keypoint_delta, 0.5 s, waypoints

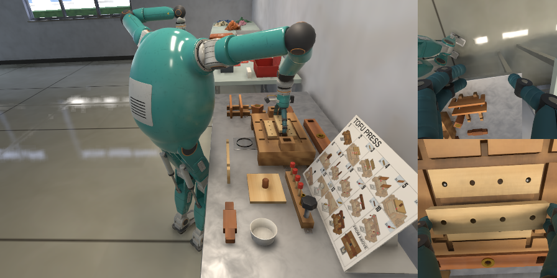R 309 566 1083, 0 100 1, 5 -1 100, 126, tips 0 -85 140, 12 85 140, -12 85 140. L -174 351 1642, 0 100 0, 26 0 97, 60, tips 0 39 146, 12 -38 147, -12 -38 147. Base. Camera 1418, -2 51 86, 100 5 0

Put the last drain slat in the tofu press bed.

R496512500499500501501500501t500520508i500483507m500482508 L500500500501500504499500496t500500500i500501501m500501500
